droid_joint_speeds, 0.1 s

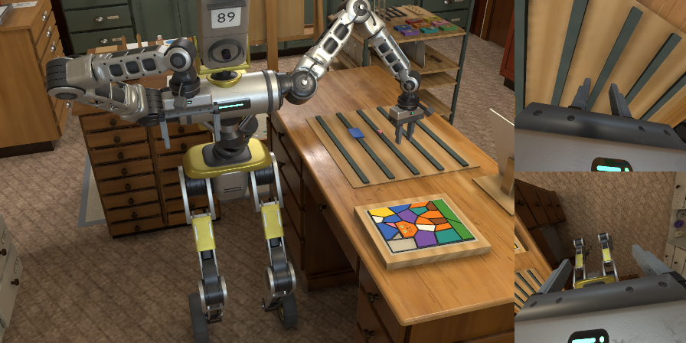R joints 136 39 -97 110 -48 99 -107, 318 -126 352, 0 0 -100, 0 -100 0, 110. L joints 36 139 -100 106 -50 39 -45, 18 601 72, 0 0 -100, 20 -98 0, 34. Torso joints 344. Base. Camera 1397 -177 931, -83 16 -54, 22 98 -5

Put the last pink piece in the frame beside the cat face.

[0.00, 0.00, 0.00, 0.00, 0.00, 0.00, 0.00, 0.00, 0.53, 0.42, -0.67, -0.17, -0.06, 0.11, -0.98, 0.69, 0.000, 0.000, 0.000, 0.00]
